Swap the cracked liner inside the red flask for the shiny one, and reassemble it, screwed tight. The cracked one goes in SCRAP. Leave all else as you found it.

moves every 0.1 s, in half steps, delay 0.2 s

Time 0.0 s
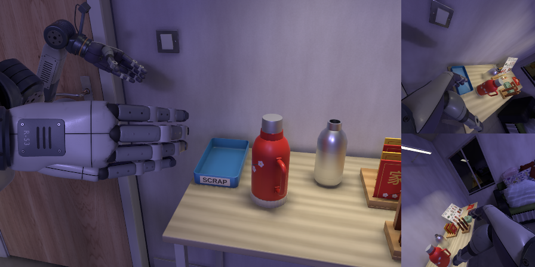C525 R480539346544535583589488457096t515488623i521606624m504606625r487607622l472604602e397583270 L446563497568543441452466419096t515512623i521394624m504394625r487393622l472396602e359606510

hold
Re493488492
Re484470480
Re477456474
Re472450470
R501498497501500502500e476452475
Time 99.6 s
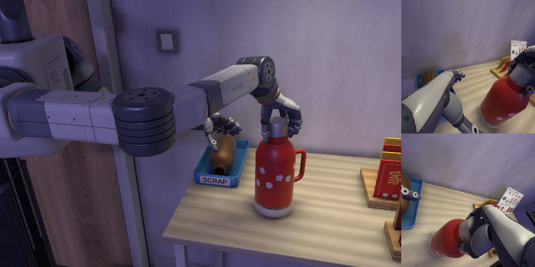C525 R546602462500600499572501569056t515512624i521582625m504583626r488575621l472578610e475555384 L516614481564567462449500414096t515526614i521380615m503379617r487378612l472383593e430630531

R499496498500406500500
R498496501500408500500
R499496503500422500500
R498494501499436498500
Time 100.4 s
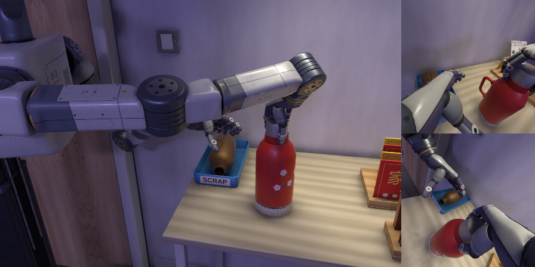C525 R546603462500600500479500598056t515512624i521582625m504583626r488575621l472578610e479559411 L516614481564567462449500414096t515526614i521380615m503379617r487378612l472383593e430630531

R500510496498560501500
R500510496498578501500
R501510497500592500500
R499510498500596500500e481486422
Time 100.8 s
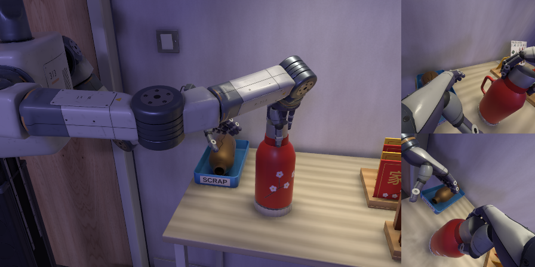C525 R546603462500600500507500600056t514512624i521582625m504583625r488575621l472578610e479561401 L516614481564567462449500414096t515526614i521380615m503379617r487378612l472383593e430630531

R500510500500592500500e484468446
R500512500500590500500e493466471
R500512500500590500500e497494493 Le502502499
R500512500500590500500e502522512
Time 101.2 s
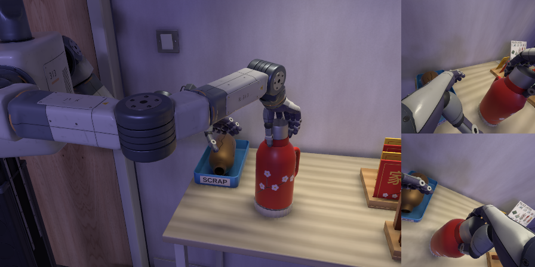C525 R546603462500600500565500576056t514512624i521581625m504583625r488575621l472578610e475558385 L516614481564567462449500414096t515526614i521380615m503379617r487378612l472383593e430630531

R502512499501598502500e510522532
R502512499501608502500
R502512499498616501500t505545486
R502512499498618501500
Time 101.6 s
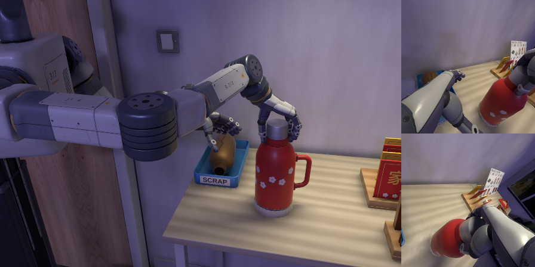C525 R547604462500600501598500520056t514512624i521582625m504583625r488575621l472578610e476559386 L516614481564567462449500414096t515526614i521380615m503379617r487378612l472383593e430630531

R502512499498618501500e514490610
R501512497500620500500e511488624
R499510498498612501500e498496625
R499510498498596501500e491506617
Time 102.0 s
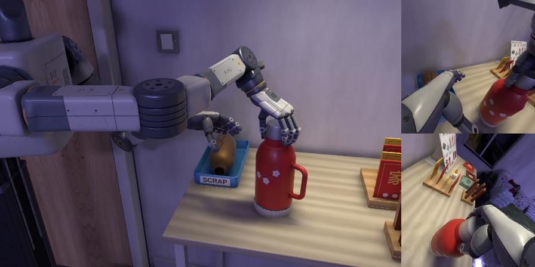C525 R547604462500600500582500443056t514512624i521582625m504583625r488575621l472578610e479557404 L516614481564567462449500414096t515526614i521380615m503379617r487378612l472383593e430630531

R499504498500564500500
R499490498500532500500
R500484500500494500500
R500484500500458500500
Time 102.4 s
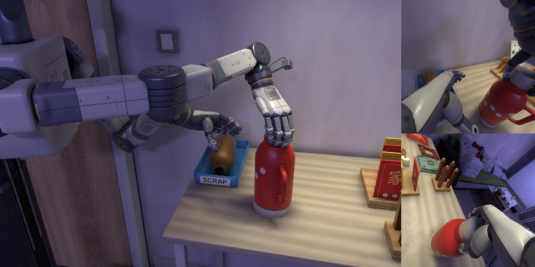C525 R547604462500600500538500408056t515512624i521582625m504583625r488575621l472578610e478556426 L516614481564567462449500414096t515526614i521380615m503379617r487378612l472383593e431630531

R499490498499426498500
R497494499499404498500
R497496499500390500500
R496496501501384502500
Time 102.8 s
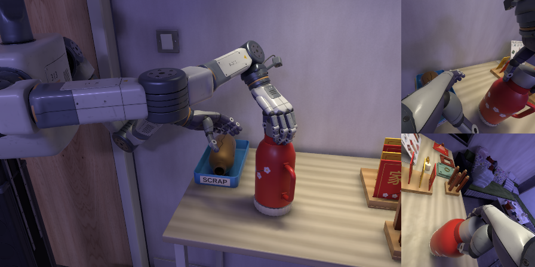C525 R547602462500600500567500426056t515512624i521582625m504583626r488575621l472578610e479556418 L516614481564567462449500414096t515526614i521380615m503379617r487378612l472383593e431630531

R496494501502382499500
R494494502502382499500e479510405
R497492499502388499500
R497494499502396499500
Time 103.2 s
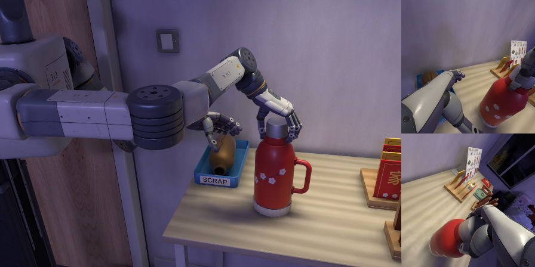C525 R547602462500600499600500498056t515512624i521582625m504583626r488575621l472578610e478558395 L516614481564567462449500414096t515526614i521380615m503379617r487378612l472383593e431630531

R499496498502404499500
R500494500502406499500
R500494500502406499500
R498494501502404499500
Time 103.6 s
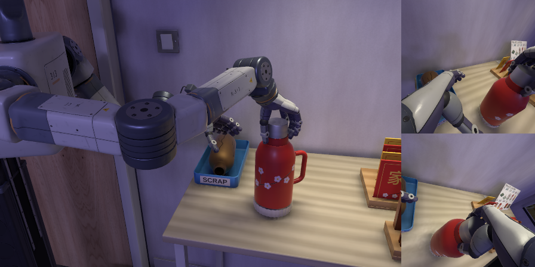C525 R546602462500600499577501564056t515512624i521582625m504583626r488575621l472578610e475561384 L516615481564567462449500414096t515526614i521380615m503379617r487378612l472383593e430630531

R499494498502404499500
R500494500500406500500
R500496500499418498500
R498496501499432498500
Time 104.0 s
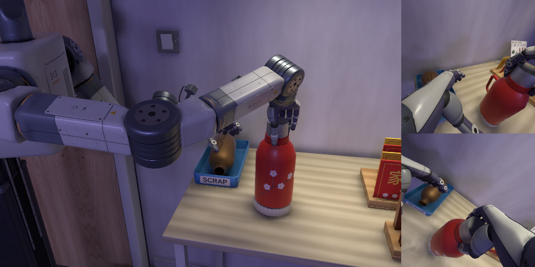C525 R546602461499600500520500598056t515512624i521582625m504583626r488575621l472578610e477565392 L516614481564567462449500414096t515526614i521380615m503379617r487378612l472383593e430630531

R497504499500454500500
R496516500500478500500
R497518499499494498500
R500510496
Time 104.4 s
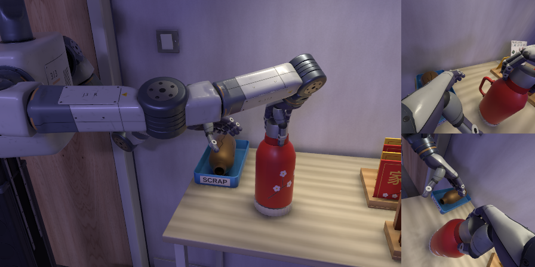C525 R546603462499600500479500598056t515512624i521582625m504583626r488575621l472578610e479560412 L516614481564567462450500414096t515526614i521380615m503379617r487378612l472383593e430630531

hold
hold
R503510497
hold
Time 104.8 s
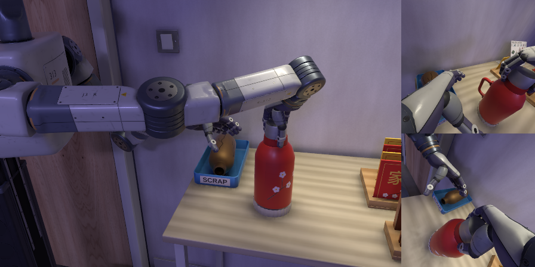C525 R546604462500600501477500597056t516512624i521582625m504583625r488575621l472578610e479561413 L516614481564567462449500414096t515526614i521380615m503379617r487378612l472383593e430630531

hold
hold
hold
L504502499
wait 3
R503510497498524501500e498518449
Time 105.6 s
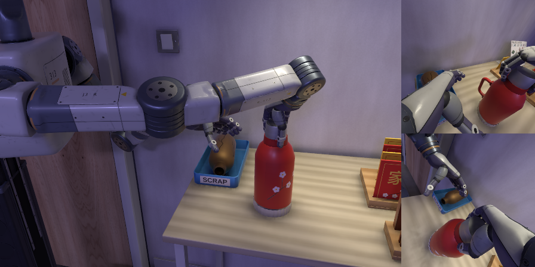C525 R546604462500600501477500597056t516512624i521582625m504583625r488575621l472578610e479561413 L516614481564567462449500414096t515526614i521380615m503379617r487378612l472383593e430630531

R503510497498548501500t502546486r500496500e493528409
R502510495500568500500e486530390 L502500499
R500510496500584500500e482522396
R499512498501596502500t503545486r501497499e479504405
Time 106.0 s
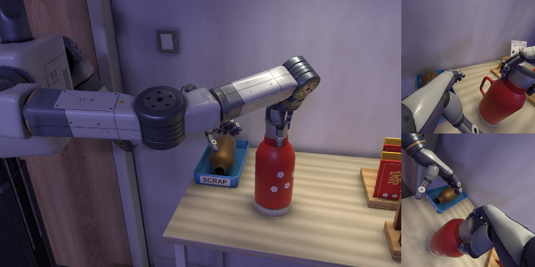C525 R546604462500600500492500600056t515512624i521582625m504583625r488575621l472578610e479563405 L516615481564567462449500414096t515526614i521380615m503379617r487378612l472383593e430630531

R498512501501598502500
R500512500500594500500
R499512498500592500500t505545486r501494499e493492477
R499512498501594502500e499494496
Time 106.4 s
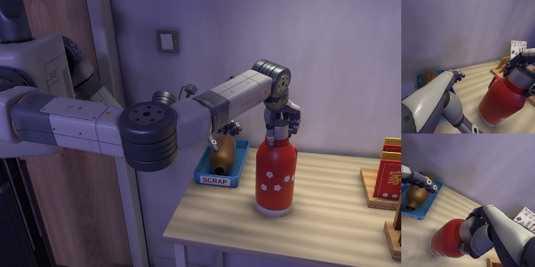C525 R546604462500600500557500582056t513512624i521582625m504583625r487576621l472578610e475564387 L516614481564567462449500414096t515526614i521380615m503379617r487378612l472383593e430630531

R500512500501598502500e507488519
R502512499498606501500
R502512499498614501500
R502512499500618500500
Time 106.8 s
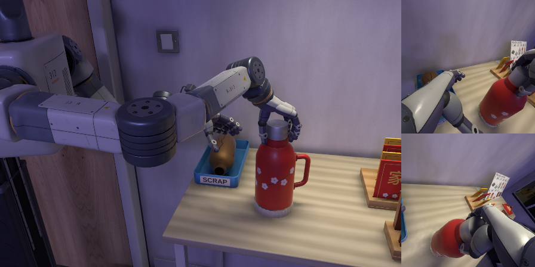C525 R547604462500600501595500530056t513512624i521582625m504583625r487576621l472578610e475561385 L516615481564567462449500414096t515526614i521380615m503379617r487378612l472383593e430630531

R502512499500618500500e518496602
R502512499498618501500e514494621
R502510499498618501500e505500631 Le500500500
R500510500498604501500t506545486
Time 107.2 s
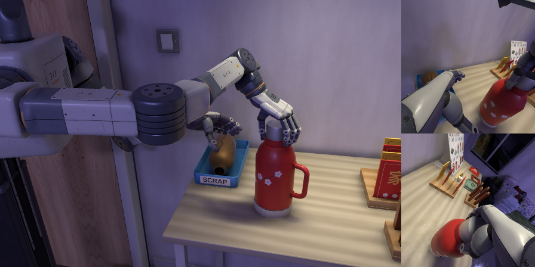C525 R547604462500600501588500452056t514512624i521582625m504583625r487576621l472578610e479559401 L516614481564567462449500414096t515526614i521380615m503379617r487378612l472383593e430630531

R499508498500582500500
R499496498500550500500
R499486498500516500500
R500484500499476498500r500496500
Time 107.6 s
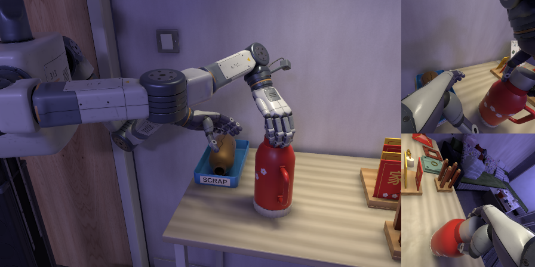C525 R547604462500600500544500410056t515512624i521582625m504583625r487575621l472578610e478558425 L516614481564567462449500414096t515526614i521380615m503379617r487378612l472383593e430630531

R499486498499442498500r500498500
R497492499500412500500
R497496499500394500500t502545486r501500500
R496496501500384500500e494502378
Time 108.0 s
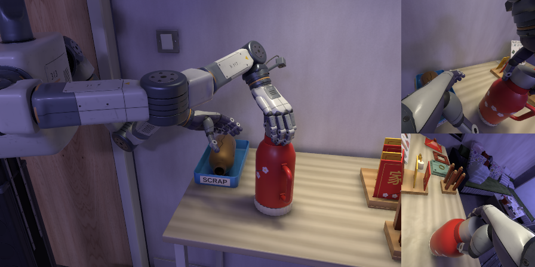C525 R547602462500600500560500420055t517512624i521582625m504582626r487575622l472578610e479558421 L517615481564567462449500414096t515526614i521380615m503379617r487378612l472383593e430630531

R496496501502382499500r501498500 Le499500498
R496494500502382499500r500496499
R496492500502384499500
R496496500502390499500
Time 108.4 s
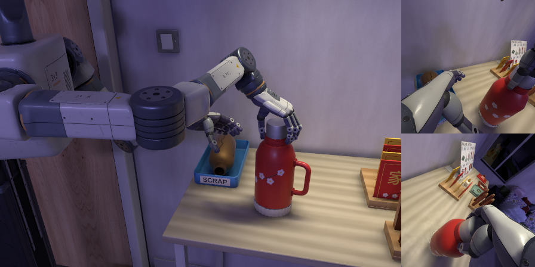C525 R547603462500600499599500487056t516512624i521582625m504583626r488575622l472578610e478559397 L517614481564567462449500414096t515526614i521380615m503379617r487378612l472383593e431631531

R500494500502398499500t502545486r501498500
R502494499502402499500
R500494500502406499500
R500494500502406499500
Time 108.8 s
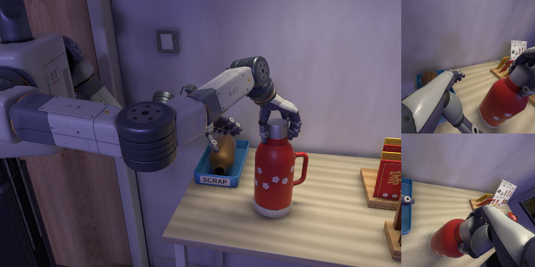C525 R546603462500600499580501559056t515512624i521582625m504583626r487575622l472578610e475562385 L517615481564567462449500414096t515526614i521380615m503379617r487378612l472383593e430630531

R499494498502404499500
R499496498500404500500
R500496500500414500500
R499494503500426500500
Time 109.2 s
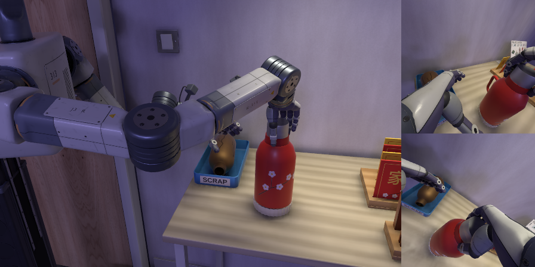C525 R546602461500600500527500596056t515512624i521582625m504583626r488576622l472578610e476566390 L517615481564567462449500414096t515526614i521380615m503379617r487378612l472383593e430630531

R498498501501442497500 L499502498499500498500
R497512499499468498500 L508514493499500496500
R499520496499496498500 L520528484499500492500
R501516497498526501500e495524446 L531542475498500488500
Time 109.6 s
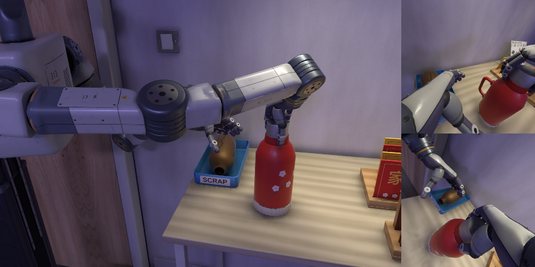C525 R546603462500600501480499598056t515512624i521582625m504583626r488576622l472578610e479561410 L517615481565566462450500414096t515526614i521380615m503379617r487378612l472383593e430630531

R500512496498550501500e491530409 L537552469496500484500e492506495
R503512497498574501500i499474495r500496499e485530392 L545564466495498482500e492502490
R503512497500590500500r500495499e479522395 L550568464497498480500e494496485
R499512498500594500500e479508412 L549570464497498480500e500500478
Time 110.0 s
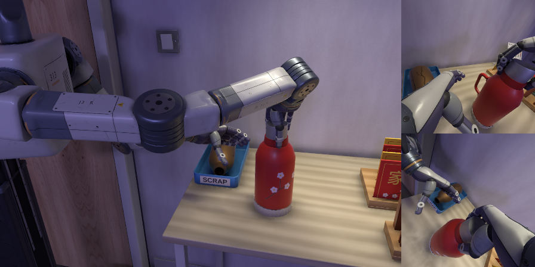C525 R546604462500600500500500600056t514512624i521582625m504583626r488576622l472578610e479564404 L524623476570560461450503414096t515526614i521380615m503379617r488378612l472383593e429632530

R499512498501594502500e481494434 L547566467497500482500
R500512500501592502500e490492461 L545560468495500482500
R500512500501594502500e495494482 L541554472496500484500
R500512500500596500500e500494500 L535548474497498486500
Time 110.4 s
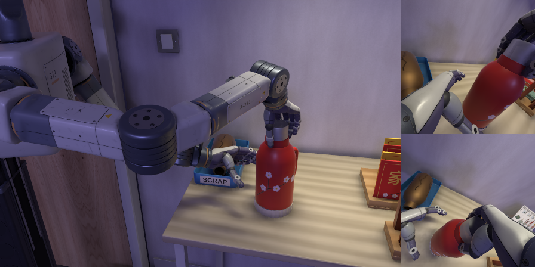C525 R546604462500600500560500580056t514512624i521582625m504583626r487576622l472578610e475565387 L534637469578549461451508413096t515526614i521380615m503379617r488378612l472383593e429631526

R499512498498600501500e509490522 L529542480498498490500e522486479
R502512499498606501500t506545486r501495499e515488546 L525538482498500494500e530482489
R503512501500610500500e519492566 L524534489e535480495
R503510501500608500500e517494579 L522532490500500500500e534476494
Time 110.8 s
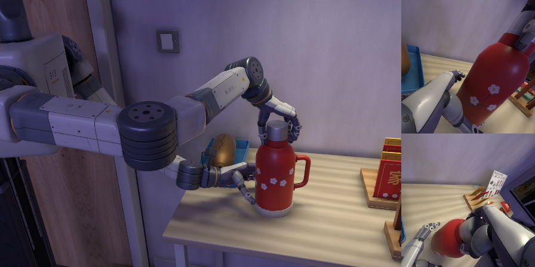C525 R546604462500600500597500526056t513512624i521582625m504583626r487576622l472578610e475563386 L540646463582541460453510413096t515526614i521380615m503379617r488378612l472383593e432629520

R502510499500594500500e514498580 L520530490e533478492
R501510497498576501500e510500571 L518526491e529478491
R501510497498546501500e504502544 L509516496e518488495
Re502500521 L504506499
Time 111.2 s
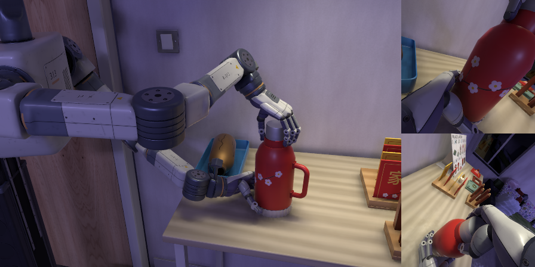C525 R547604463500600500591500459056t514512624i521582625m504583626r487576622l472578610e479561400 L545652461583540460453510413096t515526614i521380615m503379617r488378612l472383593e439624519

hold
Rt507545486r501494499 L500500500500500500500
hold
Lt485499500m501514507r500511508
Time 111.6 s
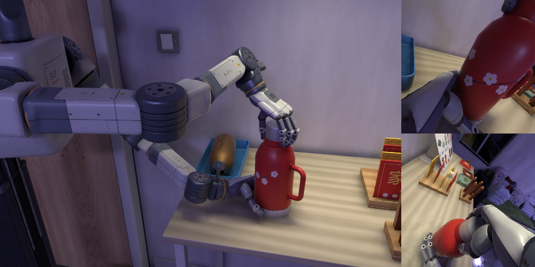C525 R547604462500600499585500447056t514512624i521582625m504583626r487576622l472578610e479560406 L546653461582540460453510413096t515526614i521380615m503379617r488378612l472383593e441623518

L502502499t483488505m500519506r499522507
Rr501496499 Lt487477508m500519505r498522507
Lt497473507m500499503r497523504
Lt504465506m500503503r501501503
